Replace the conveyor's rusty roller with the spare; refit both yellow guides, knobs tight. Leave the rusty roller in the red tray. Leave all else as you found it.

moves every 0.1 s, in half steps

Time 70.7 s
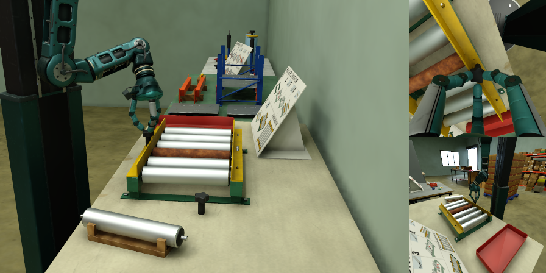C518 R456599574500600500451500587023t500481652i517510652m483510653e396551548

R498512499499410502500i500500501
R500512500501390503500t500503499i496498499m505497498
R501512498502388501500t500507497i491495496m511494495
R500512500502398501500t500511495i486492492m516491491
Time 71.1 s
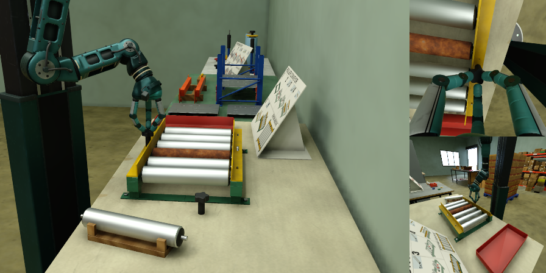C518 R456600574500600500406500534018t500483651i514508651m484509652e386547543

R496510501502410501500
R497502497501430498500t500504499i495497498m512493494
R503488492499464496500t500498502i502501502m507496497
R505484491499504497500t500496502i505503503m504498498
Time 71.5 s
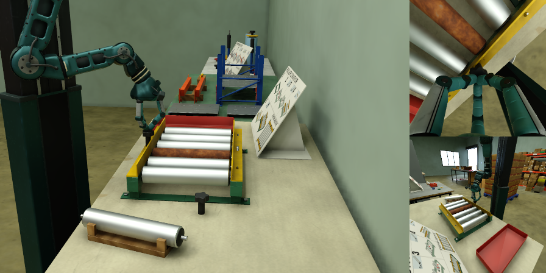C518 R455600575500600500401500487004t500489648i506503647m488507651e378545545

R504488493500544500500t500491504i511506506m495503502
R503496499500574500500
R501498503498592499500
R501500504498604499500
